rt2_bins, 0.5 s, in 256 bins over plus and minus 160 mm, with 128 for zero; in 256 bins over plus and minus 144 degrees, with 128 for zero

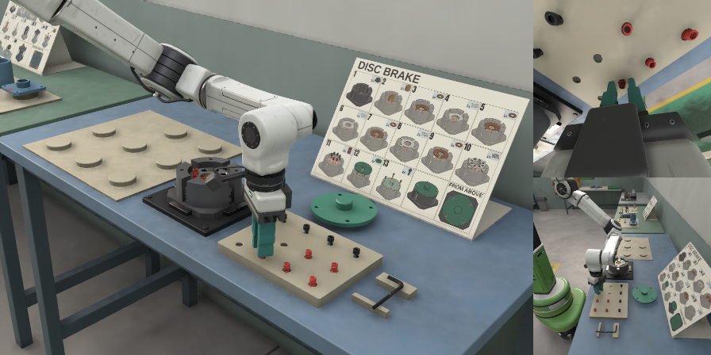R 554 -404 39, 0 0 -100, -50 -86 0, 22. Base. Camera -156 -1061 641, 66 61 -43, 69 -73 3

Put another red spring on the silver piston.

0 128 128 127 128 128 128 255 128 128 128
